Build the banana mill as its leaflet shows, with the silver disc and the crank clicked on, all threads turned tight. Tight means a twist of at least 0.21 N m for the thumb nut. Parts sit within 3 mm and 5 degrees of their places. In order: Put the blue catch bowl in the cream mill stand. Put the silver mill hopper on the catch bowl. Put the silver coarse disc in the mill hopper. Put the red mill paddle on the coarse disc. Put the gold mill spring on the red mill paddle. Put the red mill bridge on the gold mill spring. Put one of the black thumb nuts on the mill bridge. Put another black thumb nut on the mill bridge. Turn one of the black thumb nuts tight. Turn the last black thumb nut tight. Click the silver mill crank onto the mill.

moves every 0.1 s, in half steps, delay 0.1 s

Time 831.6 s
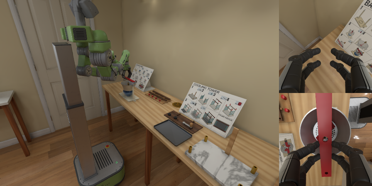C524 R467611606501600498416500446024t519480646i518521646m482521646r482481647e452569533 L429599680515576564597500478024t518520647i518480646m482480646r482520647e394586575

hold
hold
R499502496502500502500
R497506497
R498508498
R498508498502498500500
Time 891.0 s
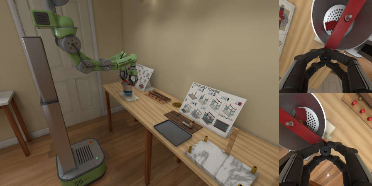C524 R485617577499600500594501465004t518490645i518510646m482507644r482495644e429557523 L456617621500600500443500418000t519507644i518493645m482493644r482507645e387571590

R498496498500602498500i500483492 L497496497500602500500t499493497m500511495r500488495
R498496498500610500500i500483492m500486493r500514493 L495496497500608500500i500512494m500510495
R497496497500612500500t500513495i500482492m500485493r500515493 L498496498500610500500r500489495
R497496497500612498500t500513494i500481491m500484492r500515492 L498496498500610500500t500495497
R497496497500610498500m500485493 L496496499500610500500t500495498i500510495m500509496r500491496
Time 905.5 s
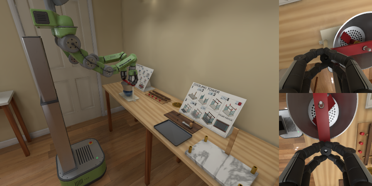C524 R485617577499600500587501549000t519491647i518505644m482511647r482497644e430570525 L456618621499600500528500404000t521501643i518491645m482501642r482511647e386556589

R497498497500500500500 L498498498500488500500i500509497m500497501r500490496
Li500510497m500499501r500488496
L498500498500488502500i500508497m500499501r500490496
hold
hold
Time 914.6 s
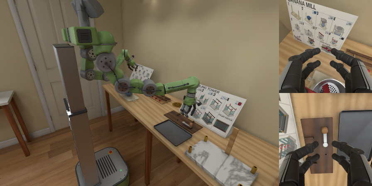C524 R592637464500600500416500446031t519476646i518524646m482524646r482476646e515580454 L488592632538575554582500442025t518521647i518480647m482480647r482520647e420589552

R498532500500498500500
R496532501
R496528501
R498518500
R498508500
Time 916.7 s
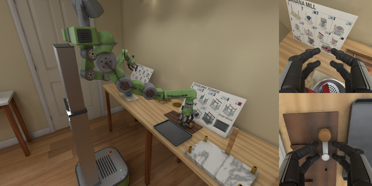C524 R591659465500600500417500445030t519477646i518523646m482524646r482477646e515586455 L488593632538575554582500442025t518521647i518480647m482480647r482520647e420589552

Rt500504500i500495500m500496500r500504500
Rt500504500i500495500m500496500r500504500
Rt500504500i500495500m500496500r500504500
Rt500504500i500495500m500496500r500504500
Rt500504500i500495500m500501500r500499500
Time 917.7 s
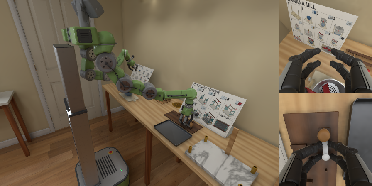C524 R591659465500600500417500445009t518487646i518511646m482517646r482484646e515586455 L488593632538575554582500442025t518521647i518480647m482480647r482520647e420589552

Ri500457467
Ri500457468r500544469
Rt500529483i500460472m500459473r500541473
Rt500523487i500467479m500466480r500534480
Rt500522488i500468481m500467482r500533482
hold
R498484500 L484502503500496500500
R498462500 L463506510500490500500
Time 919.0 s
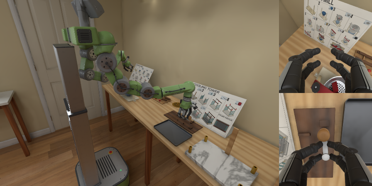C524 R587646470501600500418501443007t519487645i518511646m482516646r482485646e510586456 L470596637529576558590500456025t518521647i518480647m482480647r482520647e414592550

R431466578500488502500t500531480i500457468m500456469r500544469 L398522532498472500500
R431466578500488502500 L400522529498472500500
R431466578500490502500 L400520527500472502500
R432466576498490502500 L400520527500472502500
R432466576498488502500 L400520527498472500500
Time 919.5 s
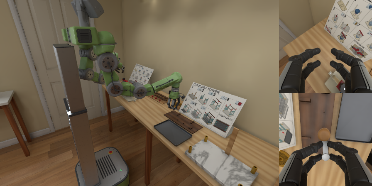C524 R569636491501600500425501434007t519488645i518511645m482515645r482485646e497589463 L443602646514577563598499480025t518521647i518480647m482480647r482520647e407595547

R431464578500488502500 L400520529498472500500
R431464578500488502500 L400520529498472502500
R433466578500488502500 L400520529498472502500
R432468576500488502500 L400520529500472500500
R430468576500488500500 L400520527500472500500
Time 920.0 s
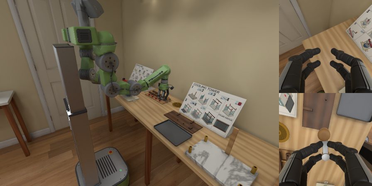C524 R550627512501600500432500426007t519488645i518511645m482515645r482485646e489586471 L415608654497578562600499506025t518521647i518480647m482480647r482520647e403596549

R432470576500488500500 L400520527498472502500
R432470576500488502500 L400518527498472502500
R431472578502488502500 L405518526500474500500
R430474576502488502500 L419516523500478500500
R432474576500490500500 L440510517500484502500
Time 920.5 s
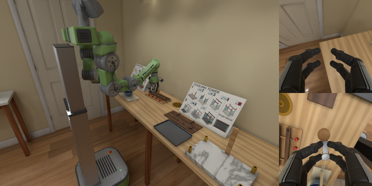C524 R532619533500600500441500419007t519488645i518511645m482515645r482485646e482581479 L388614662482579559595499531025t518521647i518480647m482480647r482520647e399597555

R432474576500490500500 L465504507500490502500
R430478576502488502500 L486500501
R432478574502488502500 L497498497
R432480574500488500500
R430480576500488500500
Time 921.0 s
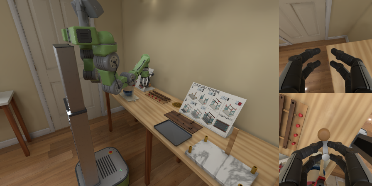C524 R513613555500600500450500413007t519488645i518511645m482515645r482485646e477576491 L379616665476579557592500539025t518521647i518480647m482480647r482520647e397596558

R431480578502488502500
R431480578502488502500 L500498498
R430480576502488500500
R430478576502488500500
R430480576502488500500
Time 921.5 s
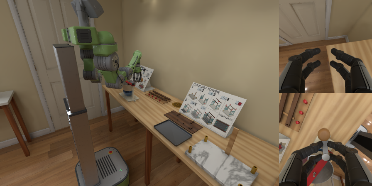C524 R494608576500600499460499408007t519488645i518511645m482515645r482485646e472569507 L379616665476579557592500539025t518521647i518480647m482480647r482520647e397596558

R432480574502488500500
R434480573504488499500
R447494558504492501500
R468518533502496502500
R488530511502498500500
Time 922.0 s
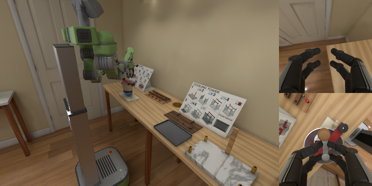C524 R476605597500600499470499405007t519488645i518511645m482515645r482485646e464559522 L379616665476579557592500539025t518521647i518480647m482480647r482520647e397596558

R500522500
R503510495
R501504496
Re501470494
R499498496
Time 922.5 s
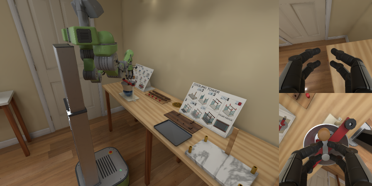C524 R475610598500600500471500404007t519488645i518511645m482515645r482485646e464561523 L379616665476579557592500538025t518521647i518480647m482480647r482520647e397596558

hold
hold
hold
Rt499530481r501544469
R501496494 L501498496
R502496491 L503498495
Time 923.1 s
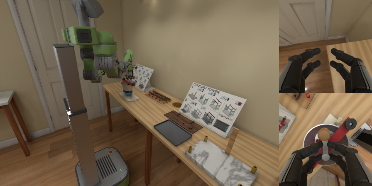C524 R475610598500600500471500404007t519488645i518511645m482515645r482485646e464561523 L379616665476579557592500539025t518521647i518480647m482480647r482520647e397596558

hold
hold
hold
hold
R497502497
R497506495
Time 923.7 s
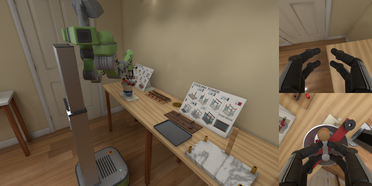C524 R475610598500600500471500404007t519488645i518511645m482515645r482485646e464561522 L379616665476579557592500538025t518521647i518480647m482480647r482520647e397596558

R496508493500502498500i501458469m501456469r501544469
R497506495
R497506497
R499508496500502500500
R499508496
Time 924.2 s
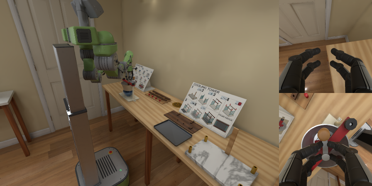C524 R475613598501600499470500405007t519488645i518511645m482515645r482485646e463562522 L379616665476579557592500539025t518521647i518480647m482480647r482520647e397596558

R499506496
R499506496
R499510494
R499510494
R499508494
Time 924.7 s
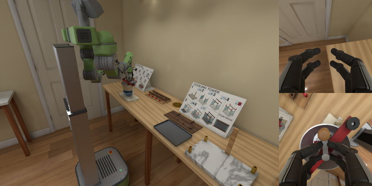C524 R475615598501600499469500405007t519488645i518511645m482515645r482485646e463564522 L379616665476579557592500539025t518521647i518480647m482480647r482520647e397596558

R501508494 L499496496
R499508494
R499512494
R499516494
R499520494
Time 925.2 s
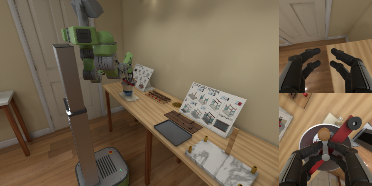C524 R474616598501600500469500405007t519488645i518511645m482515645r482485645e463565522 L379615664476579557592500539025t518521647i518480647m482480647r482520647e397596558

R499522494
hold
Ri500457468m500456470
R499522494498500500500
hold
R499520494t500523487i500465478m500465480r500535480
R499514494t500508496i500487494m500487495r500513495
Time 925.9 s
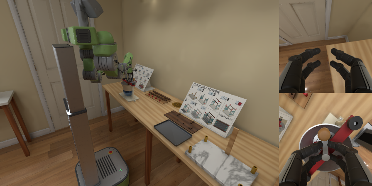C524 R474617598501600501469501405007t519488645i518511645m482515645r482485645e463565522 L379615664476579557592500538025t518521647i518480647m482480647r482520647e397596558

R499508494t500499500i500500501m500500501r500500501
R499502494t500499500i500501500m500501500r500499500
R499496494t500499500i500501500m500501500r500499500
R499494494t500498499i500501499m500501499r500499499
R499490494t500494500i500507500m500505500r500496500
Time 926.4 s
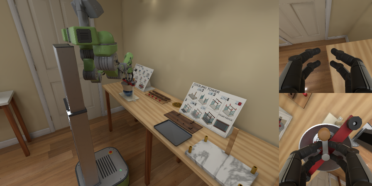C524 R474616598501600499469500405012t519485645i518514646m482518646r482482646e463565522 L379616665476579557592500538025t518521647i518480647m482480647r482520647e397596558

R499470494t499486501i500516500m500513500r500488500
R503448493t499487502m500512501r500486501
R514432491505500497500m500508500r500491500
R530430487511500494500m500503500r500497500
R559450479520500490500m500501500
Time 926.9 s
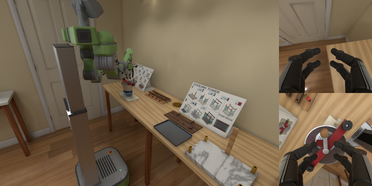C524 R477605597503600503469503405042t518471647i518529646m482530646r482470646e464561521 L379616665476579557592500539025t518521647i518480647m482480647r482520647e397596558

R586472472528500486500t500499500i500501501
R597484467531500483500
R599484467533500481500
R598486469533500481500
R596486471531500481500
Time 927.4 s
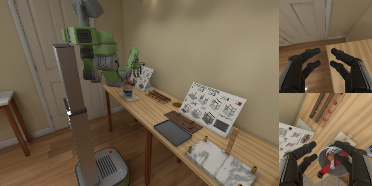C524 R501597591516594530472533410044t518470647i518530647m482530646r482470646e470574509 L379615665476579557592500538025t518521647i518480647m482480647r482520647e397596558

R594488472531500483500
R586488474529500484500
R569490477524502487500
R547494482516502490500
R524496489509500494500
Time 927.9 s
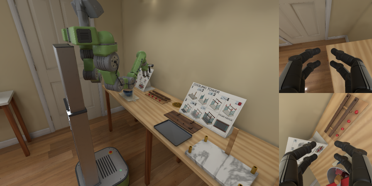C524 R524594586529580552478558422044t518470647i518530647m482530646r482470646e477587497 L379616665476579557592500538025t518521647i518480647m482480647r482520647e397596558

hold
R500498498
hold
hold
hold
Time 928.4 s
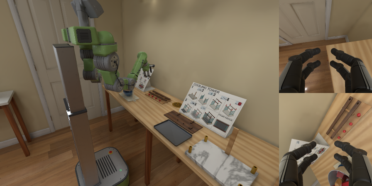C524 R525594585530579554479561423044t518470647i518530647m482530646r482470646e477588495 L379616665476579557592500539025t518521647i518480647m482480647r482520647e397596558

R499500496
hold
R500500498
hold
hold
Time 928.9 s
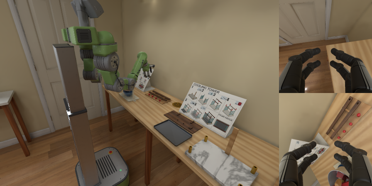C524 R526594585530579554479560423044t518470647i518530647m482530646r482470646e477588495 L379616665476579557592500538025t518521647i518480647m482480647r482520647e397596558

hold
hold
hold
hold
hold
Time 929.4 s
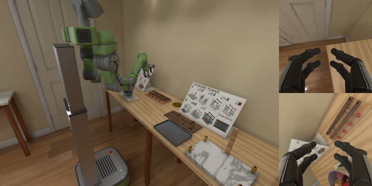C524 R526594585530579554479560423044t518470647i518530647m482530646r482470646e477588495 L379616665476579557592500538025t518521647i518480647m482480647r482520647e397596558

done
